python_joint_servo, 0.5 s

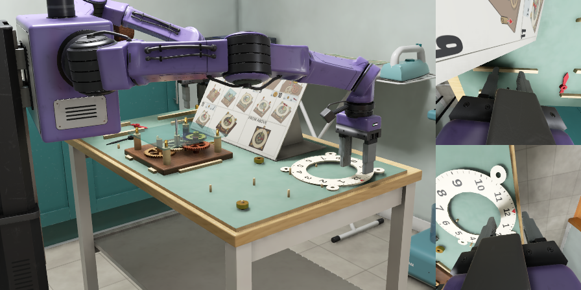R joints 95 33 65 54 -47 -90 32, 647 -313 54, 0 -1 -100, 21 -98 1, 58. L joints 126 61 36 96 -52 -80 -40, 507 390 73, 0 0 -100, -100 -6 0, 41. Torso joints 754. Base. Camera -139 -1334 501, 37 88 -30, 92 -40 -2
right.servo_j([1.659, 0.578, 1.142, 0.937, -0.826, -1.564, 0.557])
right.gripper.move(0.058)
left.servo_j([2.203, 1.066, 0.626, 1.681, -0.907, -1.392, -0.696])
left.gripper.move(0.041)
torso.move(0.754)
base.move(0.000, 0.000, 0.000)

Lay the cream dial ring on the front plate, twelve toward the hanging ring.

right.servo_j([1.613, 0.581, 1.139, 0.930, -0.870, -1.451, 0.504])
